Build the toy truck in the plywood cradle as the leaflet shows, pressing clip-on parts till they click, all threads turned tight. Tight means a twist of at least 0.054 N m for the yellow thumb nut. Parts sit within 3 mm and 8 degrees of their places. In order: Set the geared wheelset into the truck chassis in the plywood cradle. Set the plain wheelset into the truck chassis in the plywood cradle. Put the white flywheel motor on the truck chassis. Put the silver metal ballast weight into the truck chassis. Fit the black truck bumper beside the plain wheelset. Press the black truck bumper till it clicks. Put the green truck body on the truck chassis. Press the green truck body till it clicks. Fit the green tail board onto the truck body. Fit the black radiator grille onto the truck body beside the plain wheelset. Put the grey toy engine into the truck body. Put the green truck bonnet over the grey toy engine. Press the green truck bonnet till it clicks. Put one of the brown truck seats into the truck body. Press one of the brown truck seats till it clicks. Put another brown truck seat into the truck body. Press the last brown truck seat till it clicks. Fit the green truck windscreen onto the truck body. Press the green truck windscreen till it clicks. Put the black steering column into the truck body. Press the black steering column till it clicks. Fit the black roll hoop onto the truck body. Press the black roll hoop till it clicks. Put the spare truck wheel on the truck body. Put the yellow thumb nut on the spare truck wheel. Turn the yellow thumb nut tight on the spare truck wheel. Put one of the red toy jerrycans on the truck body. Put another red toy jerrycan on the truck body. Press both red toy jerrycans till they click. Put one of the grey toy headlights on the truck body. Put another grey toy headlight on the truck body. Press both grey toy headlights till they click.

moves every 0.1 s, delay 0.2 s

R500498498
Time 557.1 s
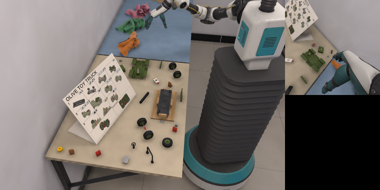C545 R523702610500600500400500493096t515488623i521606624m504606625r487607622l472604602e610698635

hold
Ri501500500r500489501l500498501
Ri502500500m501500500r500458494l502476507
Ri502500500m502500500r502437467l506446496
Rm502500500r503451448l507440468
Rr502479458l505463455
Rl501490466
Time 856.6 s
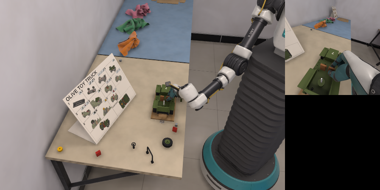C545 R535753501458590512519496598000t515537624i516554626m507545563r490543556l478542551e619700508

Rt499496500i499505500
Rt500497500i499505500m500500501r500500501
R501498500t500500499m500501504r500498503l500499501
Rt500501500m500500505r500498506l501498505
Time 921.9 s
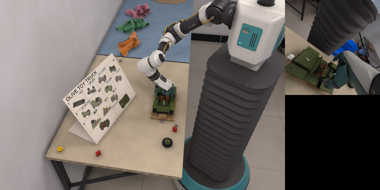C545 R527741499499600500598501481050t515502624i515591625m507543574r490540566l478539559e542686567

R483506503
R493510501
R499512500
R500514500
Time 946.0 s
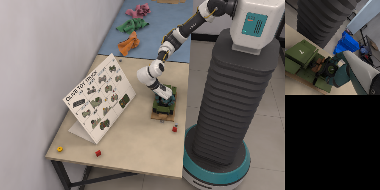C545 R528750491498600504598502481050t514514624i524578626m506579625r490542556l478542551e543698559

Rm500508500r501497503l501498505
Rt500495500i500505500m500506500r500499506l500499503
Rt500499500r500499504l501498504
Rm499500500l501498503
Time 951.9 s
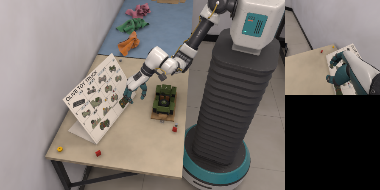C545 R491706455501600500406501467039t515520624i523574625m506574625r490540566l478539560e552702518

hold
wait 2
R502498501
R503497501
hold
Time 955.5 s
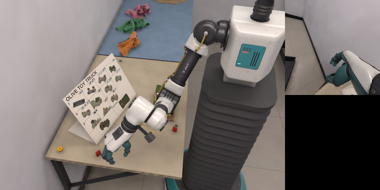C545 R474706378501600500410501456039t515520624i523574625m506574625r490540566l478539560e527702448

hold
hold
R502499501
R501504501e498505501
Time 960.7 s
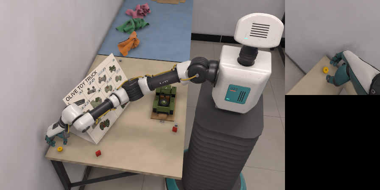C545 R393759434500600500400500496039t515520624i523574625m506574625r490540566l478539560e488713479

hold
hold
hold
hold
hold
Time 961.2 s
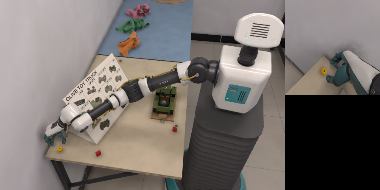C545 R392760435500600500400500497039t515520624i523574625m506574625r490540566l478539560e488714477

R503498501
hold
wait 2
R502504499
R502511497
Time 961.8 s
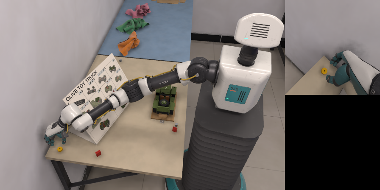C545 R392760435500600500400500497039t515520624i523574625m506574625r490540566l478539560e488714477

R503518495501500499500
R503518496
R503517498
R502512500
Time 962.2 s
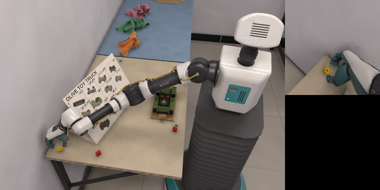C545 R392765433501600500400501497039t515520624i523574625m506574625r490540566l478539560e489716473

R502506501
hold
hold
Rt500505500i500496500m500496500
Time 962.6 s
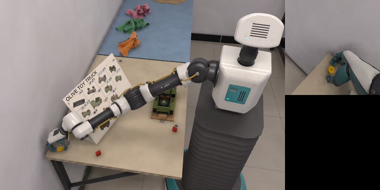C545 R392771433501600501400501497039t515520624i523574625m506574625r490540566l478539560e490719469

hold
Rt500505500m500496500
Rt500504500i500496500m500496500
Rt500504500m500496500
Rt500504500i500496500m500496500
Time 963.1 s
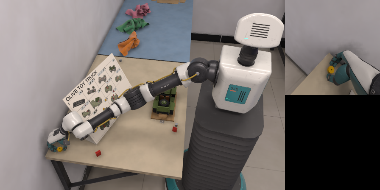C545 R392771433501600501400501497030t515525624i523570625m506570625r490540566l478539560e490719469

Rt500505500i500496500m500496500
Ri500496500m500496500
Rt500500499i500501500m500496500
Rt500506498i500499499m500499499r500500499
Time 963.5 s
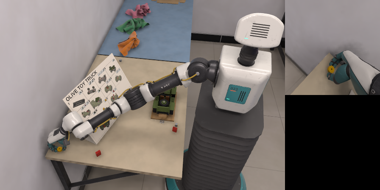C545 R392770433501600501400501497022t515528625i523566625m506565625r490540566l478539560e490719469

Rt501511497i500496499m500497498r500500497l501500497
hold
R502495501r500500497
R502486501m500496499r500500497l501500497
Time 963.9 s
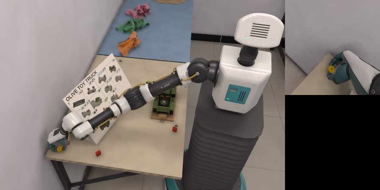C545 R392771433501600501400501497020t516530624i524565625m506564625r490540564l479539558e490719469

R502476501t500508498i499495499
R502470501r500500497
R502472502r500500497l500500498
R502481501
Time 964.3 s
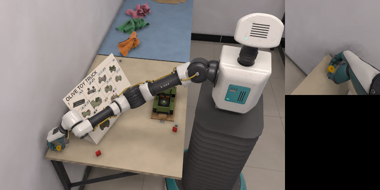C545 R392765433500600501400500497019t516530624i524565625m506564625r490540561l479539555e489716472

hold
R502497501t500509497r500501498l500501498
Rm500495498
Ri499495498
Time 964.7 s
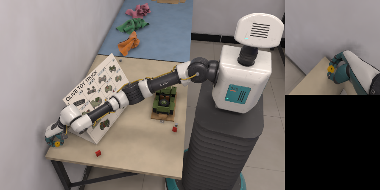C545 R392759433501600501400501497019t515530624i524565625m506564625r490540558l479539553e488715474

Rt501510498r499501499l500501499
hold
R502497501r500502499l500501500
Rt500511497i499494499l500501500
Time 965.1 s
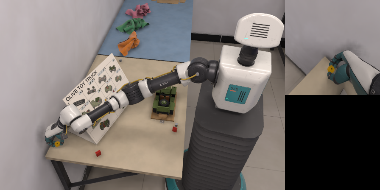C545 R392759433501600501400501497019t515530624i524565625m506564625r490541557l478541551e488715474

Rm500495498
hold
hold
R508493492499496501500t501512497m500494498
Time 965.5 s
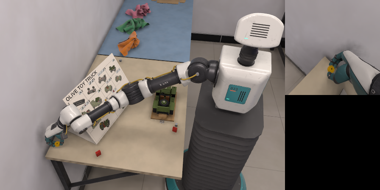C545 R392759433501600501400501497019t515530624i524565625m506564625r490543556l478542551e488715474

R515489481499492502500
R524485470499488503500i499493498
R531483463499486503500
R537482460499484503500
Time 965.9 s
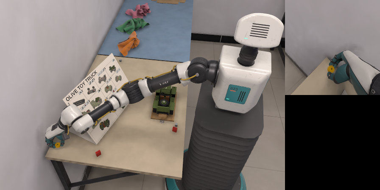C545 R395757428499600500400499490019t516531624i524565625m506564625r490543556l478542551e488714477

R540483461499484502500
R543486464500484501500
R547487466500484501500
R549489471500484501500
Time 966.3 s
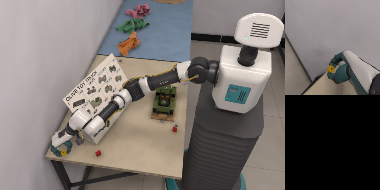C545 R407751413495600499404495472019t516530624i524565625m506564625r490543556l478542551e489715480

R551490474499484500500
R553491477500484499500
R555492479500484499500
R557494483500484499500
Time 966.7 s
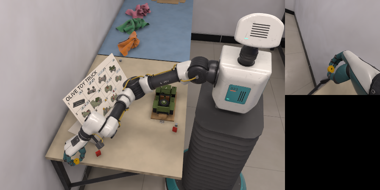C545 R428747399494600497414493449019t516530624i524565625m506564625r490543556l478542551e490715484

R557495487500485499500
R558495490501485498500
R557495493501485498500
R558495496501485498500
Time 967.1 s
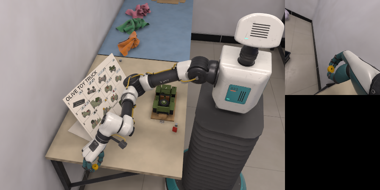C545 R451745392495600497427494432019t516530624i524565625m506564625r490543556l478542551e490715488

R559495499501485498500
R558495502501486498500
R554496504501487498500
R544497504501489498500
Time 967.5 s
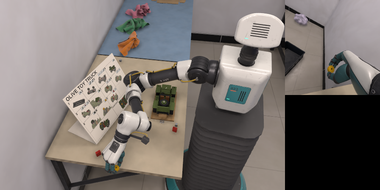C545 R474744390497600497443496418019t516530624i524565625m506564625r490543556l478542551e490711492

R533497502501492498500
R519498500501495498500e504510498
R508498499500498499500e500503498
R502498499e497495501
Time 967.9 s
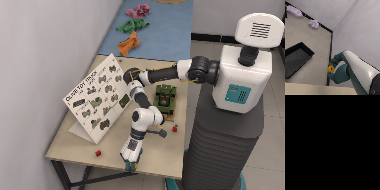C545 R489743391499600498454498411019t516530624i524565625m506564625r490543556l478542551e490712493

hold
hold
hold
R501498499
R501493499e503502499
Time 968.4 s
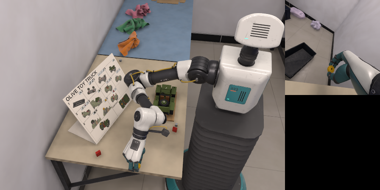C545 R491743391500600498455499411019t516530624i524565625m506564625r490543556l478542551e491713493

R501484499e511510495
R502477499e516511493
R502478500e515505493
R502485500e512504495
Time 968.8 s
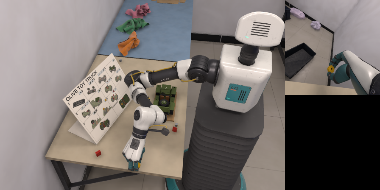C545 R491740391501600498455498411019t516530624i524565625m506564625r490543556l478542551e492714492

Re507503497
R501499499
hold
hold
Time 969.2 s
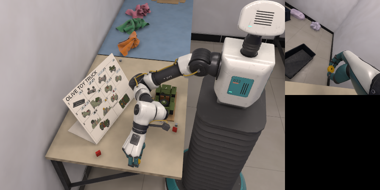C545 R491734391500600498455498411019t516530624i524565625m506564625r490543556l478542551e497716489

hold
hold
B498502496
B491506487
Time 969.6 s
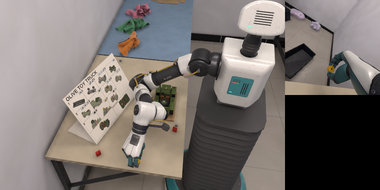C545 R491734391500600498455499411019t516530624i524565625m506564625r490543556l478542551e497717489

B482513474
B473520461
B466525450
B460530440
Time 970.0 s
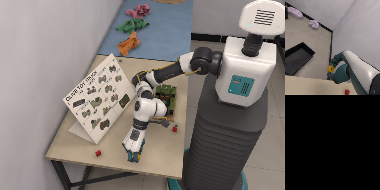C545 R492735404500600498449499414019t516530624i524565625m506564625r490543556l478542551e506716502

B455536430
B452538425
B450540423
B449541422
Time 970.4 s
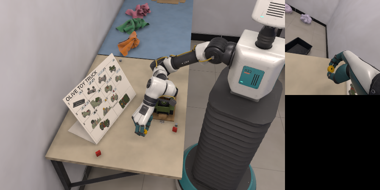C545 R501734435500600498436498423018t516531624i524564625m506564625r490543556l478542551e526716524

B450540422
B454537428
B457534434
B463529443
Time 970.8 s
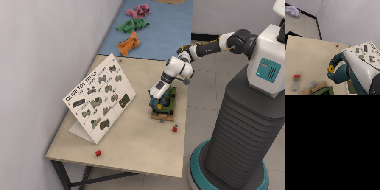C545 R521734473499600498420498440018t516531624i524564625m506564625r490543556l478542551e565717554

B469523452
B477517465
B485511478
hold
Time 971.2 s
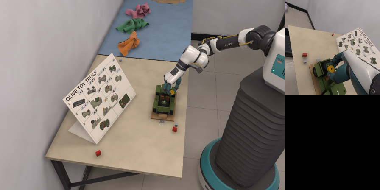C545 R540734497499600498412498453018t516531624i524564625m506564625r490543556l478542551e598717571

hold
hold
hold
hold
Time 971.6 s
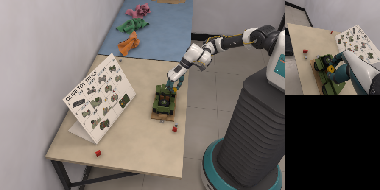C545 R542734500499600498410499455018t516531624i524564625m506564625r490543556l478542551e606717574

hold
hold
hold
hold
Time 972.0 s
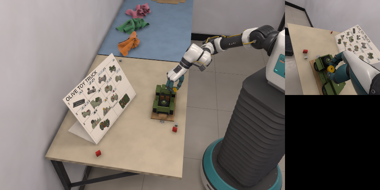C545 R542734500499600498411498455018t516531624i524564625m506564625r490543556l478542551e606717574

R491499493
R482499487
R472503479
R465508476501500500500
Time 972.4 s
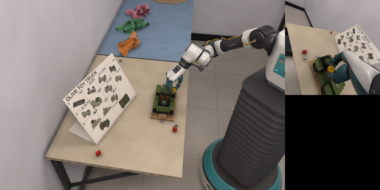C545 R539734498499600498411498455018t516531624i524564625m506564625r490543556l478542551e606725564

R473515480
R488522490
R499518498501500501500
R502508501
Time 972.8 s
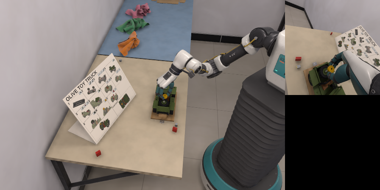C545 R528739491500600499411500455018t516531624i524564625m506564625r490543556l478542551e603735543

hold
hold
hold
hold
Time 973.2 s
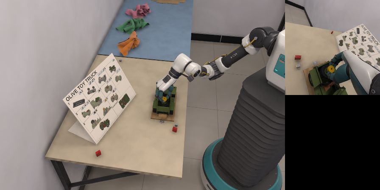C545 R528743491500600499411499455018t516531624i524564625m506564625r490543556l478542551e606737541

hold
R501498500t499511496i499492497m500495498
R500499500
hold
Rt502512497
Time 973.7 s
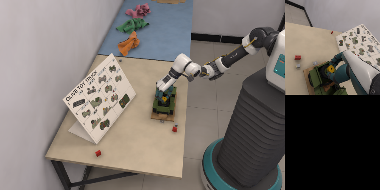C545 R528743491499600499411499455018t515531624i524564625m506564625r490543556l478542551e606737541

hold
hold
R503497499501501501500
hold
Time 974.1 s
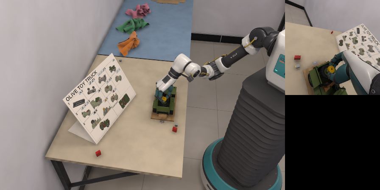C545 R528743491499600499411499455018t515530624i524563624m506563625r490543556l478542551e606737541

R503501499501501501500
R502505500
R502507500
R501506500
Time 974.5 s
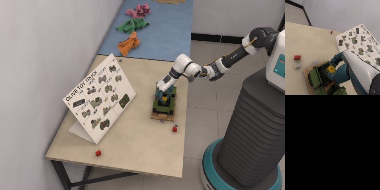C545 R528744491498600501410499456018t515530624i524563624m506563624r490543556l478542551e607738540

hold
hold
hold
Rt502510498i499495499m500497499
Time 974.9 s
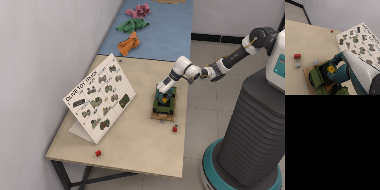C545 R528746491498600501410499456018t515530624i524563624m506563624r490543556l478542551e608739540

Rt501503500i500498500m500499500
Rt500499500i500501500m500501500
Rt500497500i500503500m500503500
hold
hold
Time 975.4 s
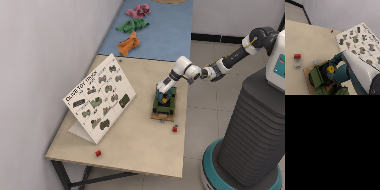C545 R528746491498600501410499456021t515528625i524565625m506565625r490543556l478542551e608739540

Rt500499500m500501500r500499502l500499502
Rt500499500m500501500r500499504
Ri499501500r500497505l501498505
Rt500499500r500499506l501499503
Rl501498503
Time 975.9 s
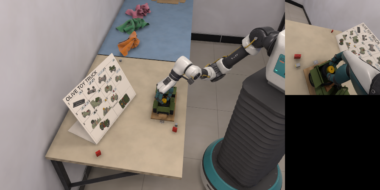C545 R528746491498600501410499456026t515526624i524567625m506567625r490541559l478541553e608739540

Rm500501501r500501503l501499503
Rr500500502
Rr500500502l500500502
Rt500505500i500497501m500494500l500500502
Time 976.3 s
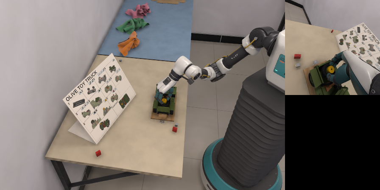C545 R528746491498600501410499456027t515526624i523568625m506568625r490541564l479539557e608739540

R501499499500499499500
R500499499500501498500t500505500i500496500m500494499
R500499499500505499500t500503499i500498499m500498499
R501499499500516500500t501510497i500496499m500496498r500500498l500501498
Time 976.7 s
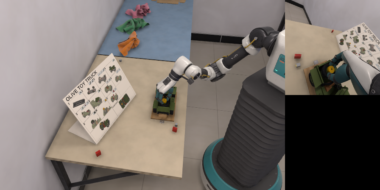C545 R528746491499600501410500456021t515528625i523565626m506564626r490541566l479539560e608739540

R501499500500531500500t502516495i499494498m499493497r500500497l500500497
R501498499500542500500t502518494i499493497m499492496l501500497
R501498499500547500500t502519494i499492497m500491496r499500497l501501497
R501498499501547500500r499500497l501501498
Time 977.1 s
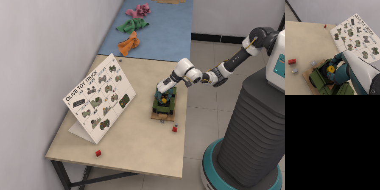C545 R528746491500600500401500484018t515530624i524564625m506563625r491541564l479539557e609741531

R501498499501546500500r500500497l500500498
R501498499501537500500t501509497i499496499m499496498r500500499
R501498499501522500500t500500499i499500500m499500500r500500502l500500501
Rt500498500i500502500m500502500r500500502
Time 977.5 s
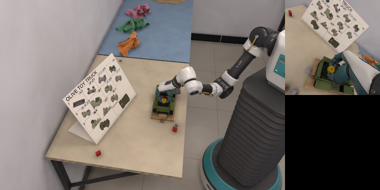C545 R528746491501600500413501550018t515530624i524564625m506563625r490540560l479540554e611741506

R502498500500498500500t500498500i500503500m500503500
R502498500500485501500m500502500
R502498500500469501500
R501498500500458500500t500498500m500501500r500500502l500500501
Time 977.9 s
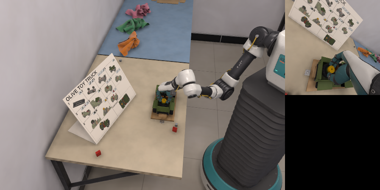C545 R528746491501600500415501553023t515528624i524566625m506566625r490540562l479540556e610741504

R501498501500453500500m500501500l500500502
R501498500500452500500
R501498500499453500500m500501500r500500502
R502497499499463500500t500504501i500497501m500496501r500500502l500499502
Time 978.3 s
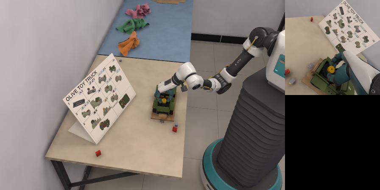C545 R528747491500600501401501490026t515526624i524567625m506567625r490540564l479540557e610743525

R502497499499479500500t500503501
Rt500504500i500496500m500495500
R502498499499503500500t501503499i500498499m500498499
R501499500500515500500t501511497i499495498m500495497r500500498l501501499
